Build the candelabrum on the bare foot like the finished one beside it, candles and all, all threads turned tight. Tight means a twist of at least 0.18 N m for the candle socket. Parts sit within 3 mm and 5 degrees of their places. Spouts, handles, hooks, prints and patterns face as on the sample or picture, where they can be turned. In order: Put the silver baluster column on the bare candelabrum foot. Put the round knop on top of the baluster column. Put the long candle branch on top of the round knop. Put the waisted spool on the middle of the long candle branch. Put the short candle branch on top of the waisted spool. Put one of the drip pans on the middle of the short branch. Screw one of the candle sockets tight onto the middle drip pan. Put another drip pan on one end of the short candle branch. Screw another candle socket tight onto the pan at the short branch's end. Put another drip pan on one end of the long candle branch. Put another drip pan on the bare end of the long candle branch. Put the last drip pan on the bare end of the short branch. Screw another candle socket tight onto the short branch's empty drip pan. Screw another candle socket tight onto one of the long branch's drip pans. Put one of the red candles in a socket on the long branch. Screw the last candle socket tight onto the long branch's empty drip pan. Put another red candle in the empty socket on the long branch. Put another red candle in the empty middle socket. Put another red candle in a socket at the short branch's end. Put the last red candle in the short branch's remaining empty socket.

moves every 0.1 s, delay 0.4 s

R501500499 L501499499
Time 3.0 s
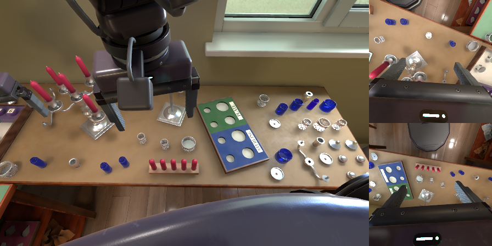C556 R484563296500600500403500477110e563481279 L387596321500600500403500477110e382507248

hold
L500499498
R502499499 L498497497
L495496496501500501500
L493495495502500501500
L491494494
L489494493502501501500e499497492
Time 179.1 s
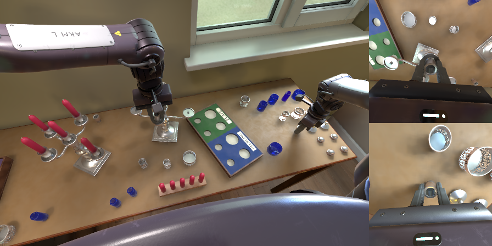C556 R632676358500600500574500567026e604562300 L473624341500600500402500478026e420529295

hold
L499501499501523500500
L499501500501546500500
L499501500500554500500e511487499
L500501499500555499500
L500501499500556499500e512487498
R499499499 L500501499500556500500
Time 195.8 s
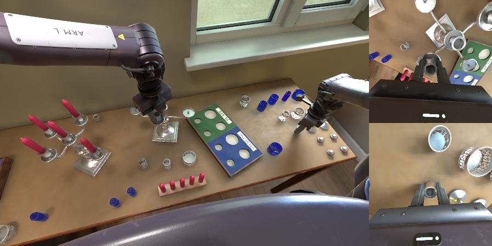C556 R632675357500600500574500567025e604562300 L473625341500600500586500551026e425520293

L499500498500550500500e502502502
L499500498500551500500e500504502
L499500498500551500500
L499500498500550500500e503501501
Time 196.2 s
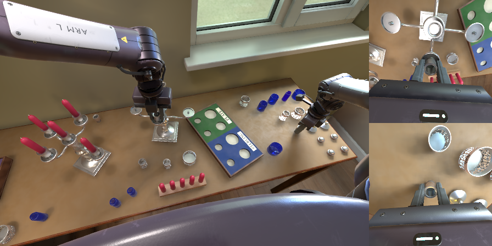C556 R632676357500600500574500567025e604562300 L473625341500600500597500476026e428516291

L499500498500550500500e500505502
L499500498500551500500e501504502
L499500498500551500500e502503502
L499500498500550500500e502503502
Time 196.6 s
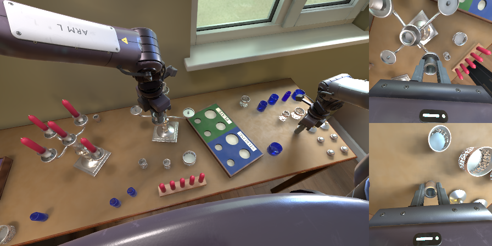C556 R632676357500600500574500567025e604562300 L473625341500600500553501415026e428516291

L499500498500550500500
L499500498499551500500
L499500498499540500500
L499500498500519500500
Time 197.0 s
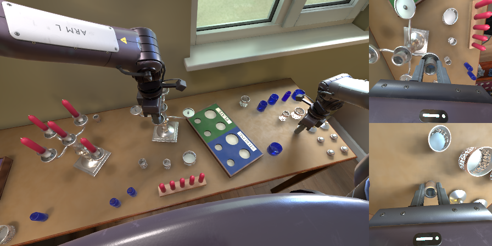C556 R632676357500600500574500567025e604562300 L473625341500600501479501402026e428516291

hold
L500500497500501500500
hold
L500500497500512500500
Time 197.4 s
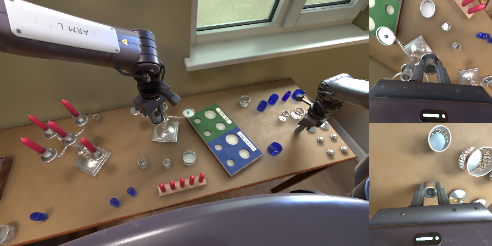C556 R632676357500600500574500567025e604562300 L473625341500600500432500427026e431513290

L500500497500533500500
L499500497500535500500
L498500498500519500500
L498500500
hold
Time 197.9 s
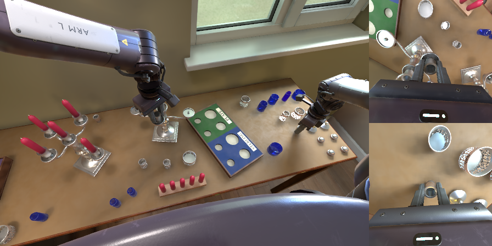C556 R632676357500600500574500567025e604562300 L473625341500600500422500438026e433511289

hold
L498500500500500500513
hold
hold
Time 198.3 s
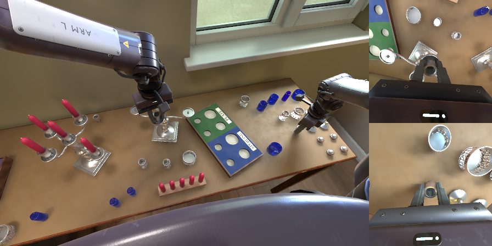C556 R631676358500600500574500567025e604562300 L473625341500600500409500459026e434510289

hold
hold
hold
R499494498 L500491499
R499486498 L500478499
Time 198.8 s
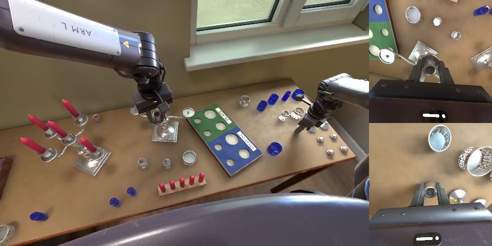C556 R632676357500600500574500567025e604562300 L473625341500600500409500459039e434510289

R500477498 L493467496501491500504
R499470498 L482461491501475500500
R498470498 L471460486500462500500
R498476498 L465462484500455500500
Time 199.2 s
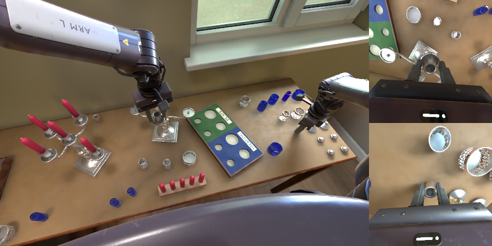C556 R631673357500600500574500567025e605560298 L473621341500600500409500459039e434508287

R499485498 L461466484500452500500
L459469483499452500500
R500498499 L458471482499452500500e459503479
L457473480500452500500
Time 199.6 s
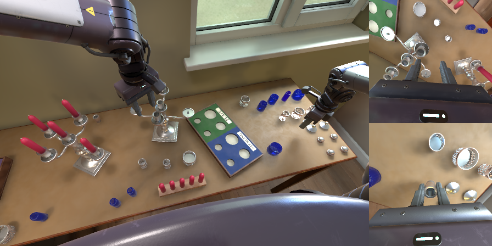C556 R631662358500600500574500567025e609554295 L462604337500600501441501419043e421500279

L455476479500452500500
L454477480500452500500
L459479482499457500500e482498475
L466483485499465501500
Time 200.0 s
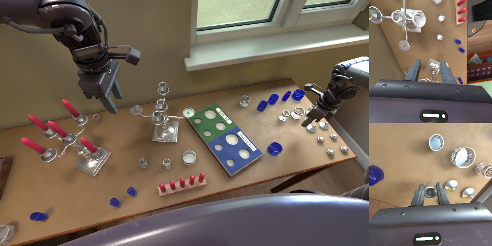C556 R632661357500600500574500567025e609554295 L444591329500600500511500401043e402499267

L478489490500476501500
L490496495500489501500
hold
hold
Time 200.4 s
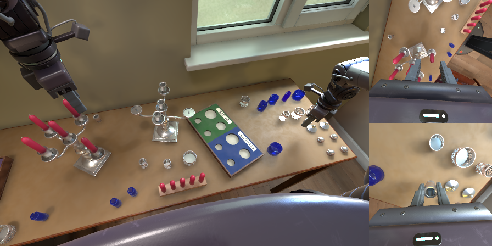C556 R632660358500600500574500567025e610554295 L427582322500600500569500427043e392499255

hold
hold
hold
hold
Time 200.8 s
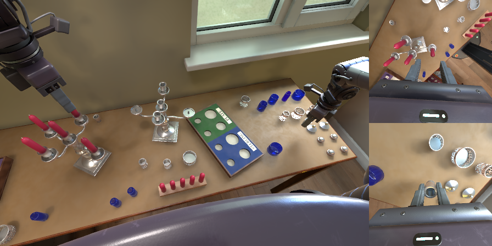C556 R632661357500600500574500567025e610554295 L424581321499600500576500434043e391500253

R499498498
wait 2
B500501499
B500505493
B500512482
